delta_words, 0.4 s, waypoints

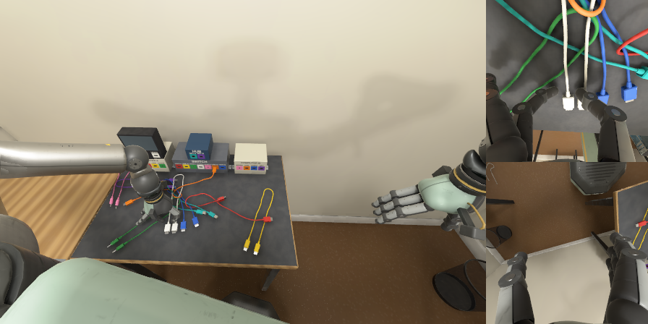R 414 424 195, 0 100 0, -97 0 26, 126, tips 0 -75 145, 23 74 147, 0 74 147, -23 74 147. L -294 680 307, 0 100 -8, 100 0 -2, 26, tips 0 23 144, 23 -102 129, 0 -21 147, -23 -101 130. Base. Camera 700, 0 75 67, 100 0 0

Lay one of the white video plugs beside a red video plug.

R right 1i500500500m500500500r500500500 L right 1 up 1 near 11 tipaway 0 open 1t500501501i500500500m500501500r500498498 B500500500
